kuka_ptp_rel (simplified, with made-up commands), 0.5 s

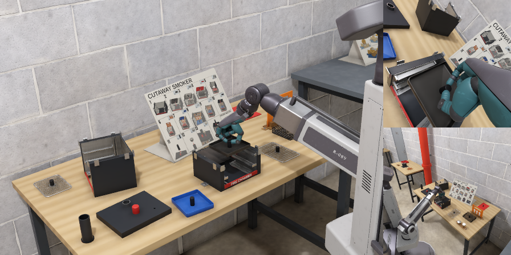R joints -37 110 74 7 -76 -11, 524 397 134, -3 -3 -100, 67 74 -4, 0, tips 18 34 104, 19 60 105, 7 32 70, -8 29 64, -17 31 57. Torso joints 448. Base. Camera -1049 889 959, 89 -20 -41, -24 -97 -6

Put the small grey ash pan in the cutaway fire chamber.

PTP_REL {A1 -0.19, A2 -5.04, A3 -15.8, A4 0.07, A5 5.21, A6 -0.28}
GRIP(0.3)
